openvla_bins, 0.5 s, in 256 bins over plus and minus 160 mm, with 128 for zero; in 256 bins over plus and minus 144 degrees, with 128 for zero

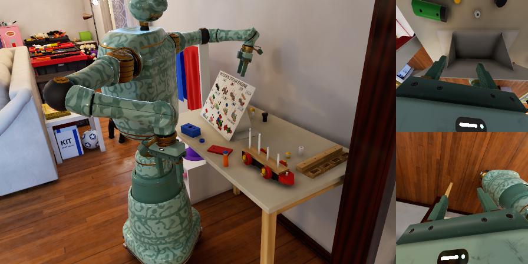R -89 139 963, 7 90 42, -84 -18 52, 68. L 245 -338 1711, -21 90 38, 11 41 -90, 72. Base. Camera 711, -6 -90 -43

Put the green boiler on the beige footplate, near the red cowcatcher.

128 128 128 128 128 128 158 140 170 198 125 99 116 167 128 128 128
